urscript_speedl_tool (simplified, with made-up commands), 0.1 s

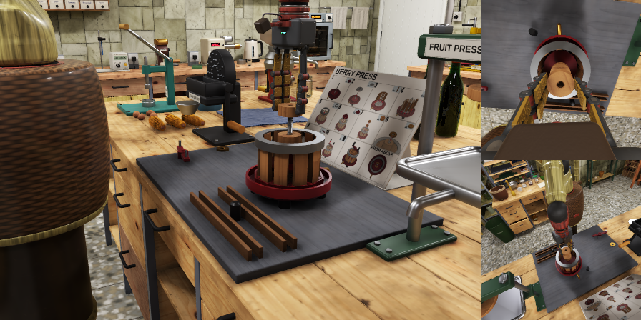R 111 178 955, -1 100 -1, 56 0 -83, 51. Base. Camera 1234, 0 31 95, 100 0 0

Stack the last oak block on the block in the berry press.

speedl(in_tool([-0.001, -0.002, 0.045, 0.00, 0.00, 0.00]), a=5)
rq_move(174)
set_base([0.000, 0.000, 0.00])
